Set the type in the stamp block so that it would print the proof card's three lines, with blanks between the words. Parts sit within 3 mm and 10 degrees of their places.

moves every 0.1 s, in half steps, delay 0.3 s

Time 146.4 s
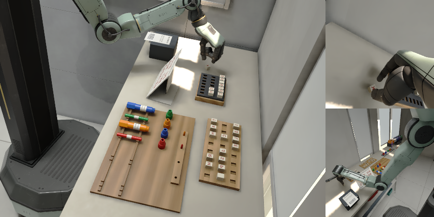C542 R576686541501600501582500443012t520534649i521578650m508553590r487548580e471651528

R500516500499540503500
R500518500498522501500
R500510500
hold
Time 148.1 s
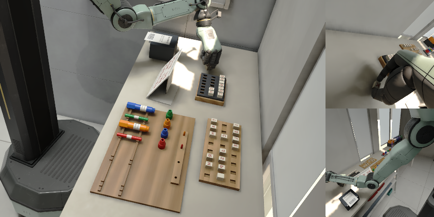C542 R576693540500600500541500409009t520537649i521577650m508553590r487548580e480643534

Rt501512496i502487496m500499496r500500496
Rt501513496i502487496
Rt502514496m500500496r500500496
Rm500500496r500500497
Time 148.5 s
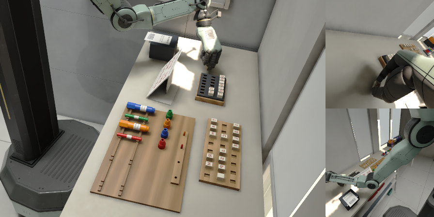C542 R576693540500600500541500409005t519539649i521574651m508553589r487548580e480643534

Rm500500496r500500497
Ri502487496m500500496r500501497
R500498500
R499484498m500500496r500501497
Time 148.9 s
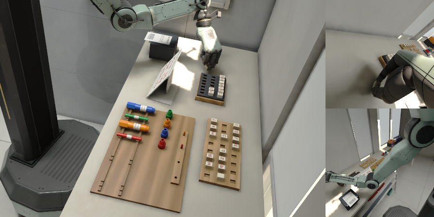C542 R576693540500600500541500409004t519540648i521574650m508552584r487548574e480643534

R499468498
R500460500m500500497r500501497
R500458496500498500500m500501498
R500458476500486500500
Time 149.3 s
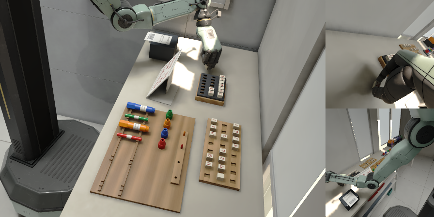C542 R576692540500600500541500409004t519540648i521574650m509552580r487549571e480643534

R498462453500472500500m500501499r500502499
R498476426499456498500
R497492404496444497500
R496500398496440497500
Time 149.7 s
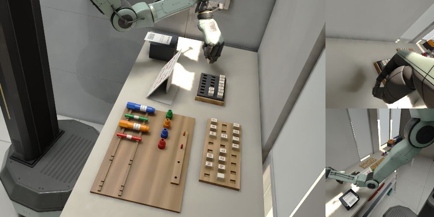C542 R576683538500600500545500411004t519540648i521574650m509553577r487550568e480644533

R497500400498442496500
R498500402498444496500
R498502406497446495500
R497508428498458496500
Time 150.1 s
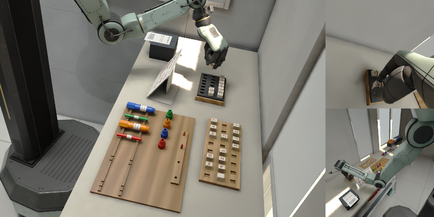C542 R576680519501600499576498435005t519540648i521574650m509554576r487552568e470652520

R498514453499472498500
R498512477499486498500
hold
R500500500
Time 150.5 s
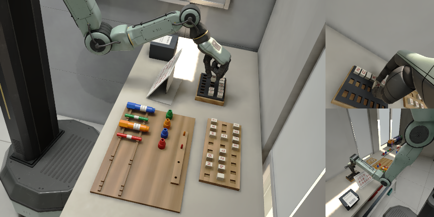C542 R575680500504600499595496468005t519540648i521574650m509554576r487552568e463656509

hold
hold
R500508500
R498518501
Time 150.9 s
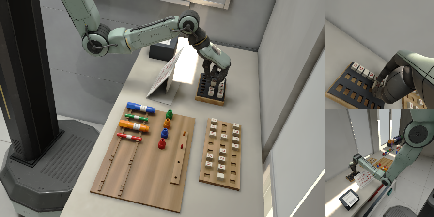C542 R575682497505600499596495474005t519540648i521574650m509554576r487552568e462657507

R496522502
R498520501
R500516500
R500512500
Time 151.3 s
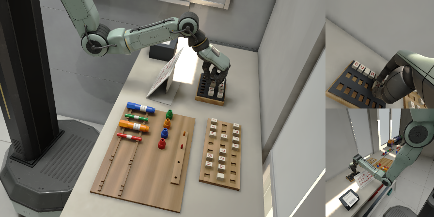C542 R575684497505600499596495474005t519540648i521574650m509554576r487552568e461657507

R500508500
hold
R500504500
hold
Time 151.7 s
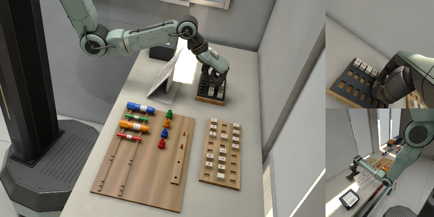C542 R575687497505600499596495474005t519540648i521573650m509554576r487552568e460657507

hold
R500506500
R500510500
R500512500
Rt502511497i501490497
Rt501505499i501496499
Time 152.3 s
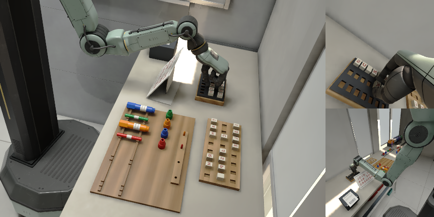C542 R575688497505600499596495474005t519540648i521573650m509554576r487552568e459658508

R500504500t500499500i500501500
R498502501
R498502501i500501500
R498500501t500499500i500501500
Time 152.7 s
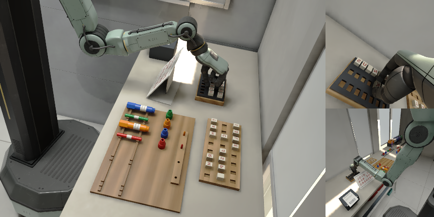C542 R575688497506600499596494474005t519539649i521573650m509554576r487552568e459658508

R498498501t500498500i499503500
R498482501t500497500i499504500
R500460496
R500456462m500500501r500500501
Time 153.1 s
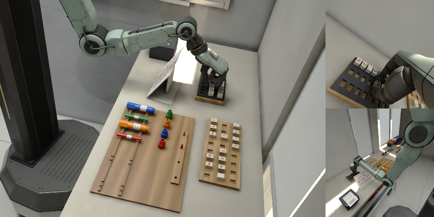C542 R574688497505600499596494474007t519538649i521575650m509554576r487552568e459658508

R497470424501500502500i500499500m500501504r500498505
R496486393t500499500i500499500m500499505r500499506
R497496377501498502500m499499509r500499506
R496500374499498503500m499499506r500499506
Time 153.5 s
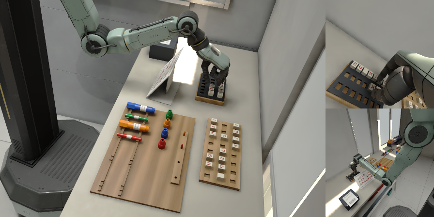C542 R574681492505600499596495474012t519535649i520579650m509554577r487552568e462656505

R496500374499500503500t500501500i500498500m499500508r500498506
R495500376t501503499i501496499m500500504r500498504
R497498376501500502500t500501500i500498500m500500503r500499502
R496498374m500500501
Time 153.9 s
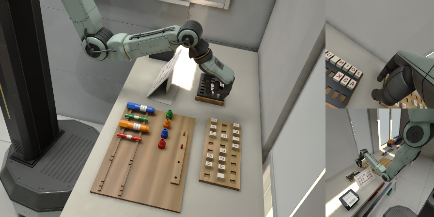C542 R573680465503600499597497475012t519535649i520578650m508553585r487550576e466653494

R496500374498500501500
R495500376498500501500
R495498376499500503500
R497498376
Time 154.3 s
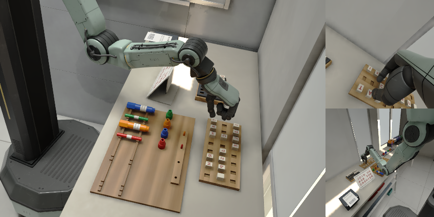C542 R572680437502600500597498475010t519536649i521576650m508552589r487548579e471647480

R497500376
R496508389498500501500
R497516404
R499526436
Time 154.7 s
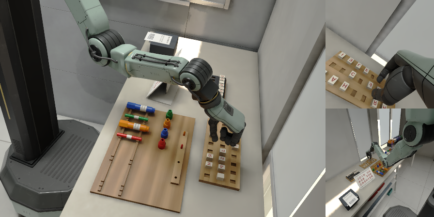C542 R571680413500600501597500476010t519536649i521576650m508552589r487548579e475639468

R499538474
R501536497
hold
R502502504
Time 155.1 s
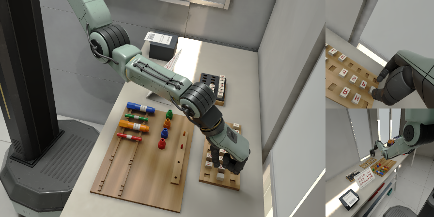C542 R570683392499600501597501476010t519536649i521576650m508552589r487548579e479627455

hold
hold
R501500502500498500500
R500502504
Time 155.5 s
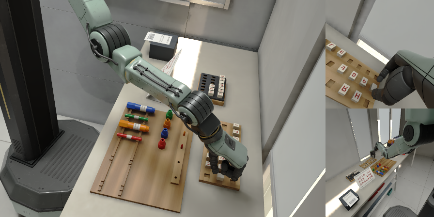C542 R570688391500600500597500476010t519536649i521576650m508552589r487548579e479627454

R499506503
R498512501
R500516500
R500518500
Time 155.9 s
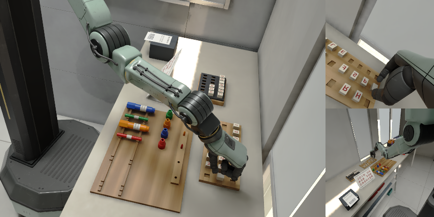C542 R570688392500600500597500477010t519536649i521576650m508552589r487548579e479627455

R500514500
hold
hold
Rt500502500i500497500
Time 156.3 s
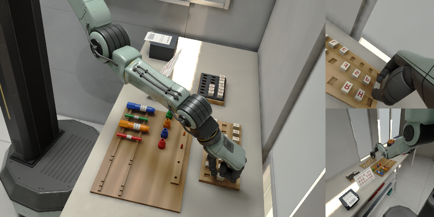C542 R570692392500600500597500477010t519536649i521576650m508552589r487548579e479627455

Rt500505500i501494500
Ri501494500
Rt500501500i500497499
Rt501505498i501493497m500500499r500500499
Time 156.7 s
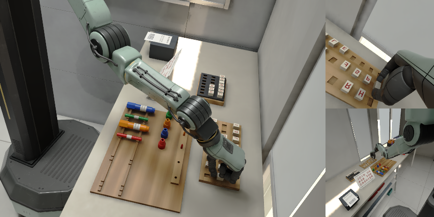C542 R570692392500600500597500477008t519537649i521575651m508552589r487548579e479627455

Rt501510497i502489496m500500496r500500496
Rt501514496i502487496
Rm500500496r500500496
Rm500500496r500500497
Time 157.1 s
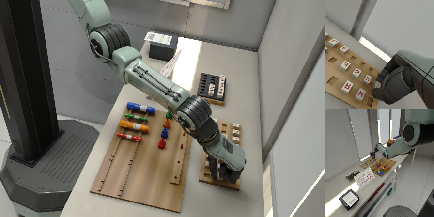C542 R570692392500600500597500477006t519537649i521573650m508553589r487548579e479627455

Rm500500496r500500497
Rm500500496r500501497
R500496500
R500480500t502512496m500500496r500501497
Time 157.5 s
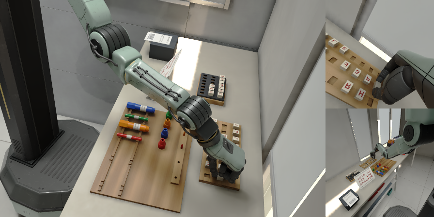C542 R570692392500600500597500477005t519538648i521572650m508553583r487549574e479627455

R501464502
R500454504m500500497r500501497
R501454517t502512497m500501497
R502464547
